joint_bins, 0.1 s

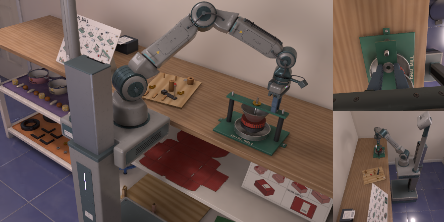R joints 26 48 -45 80 34 66 15, 423 -471 162, -1 -1 -100, -100 0 1, 22. Torso joints 591. Base. Camera -876 -844 929, 69 49 -53, 60 -80 4

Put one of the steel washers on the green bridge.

128 126 127 126 127 131 129 44 128 128 128 128
